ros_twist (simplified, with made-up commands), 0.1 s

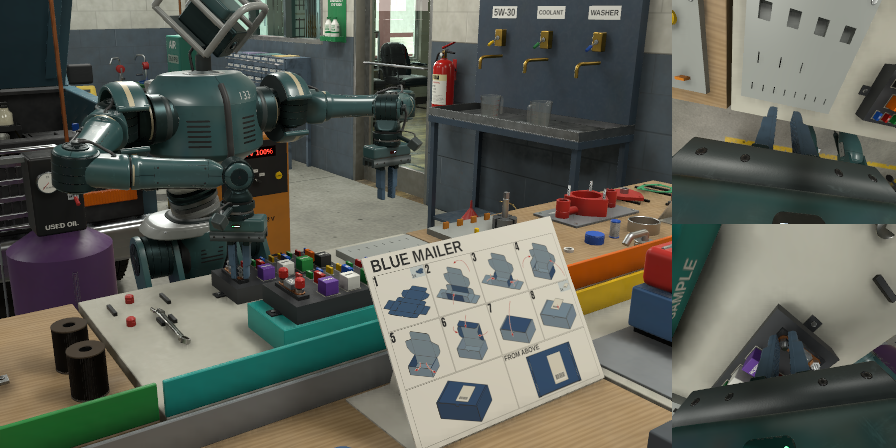R 412 -110 907, 0 0 -100, -61 -79 0, 14. L 346 321 997, 0 0 -100, -2 -100 0, 20. Base. Camera 1672 -718 1431, -79 53 -29, 56 83 0

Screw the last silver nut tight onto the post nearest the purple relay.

right_twist: {linear: {x: 0.000, y: 0.000, z: 0.000}, angular: {x: 0.00, y: 0.00, z: 0.17}}
right_gripper: {position: 0.010}
left_twist: {linear: {x: 0.000, y: 0.000, z: 0.000}, angular: {x: 0.00, y: 0.00, z: 0.00}}
left_gripper: {position: 0.020}
cmd_vel: {linear: {x: 0.000, y: 0.000}, angular: {z: 0.00}}
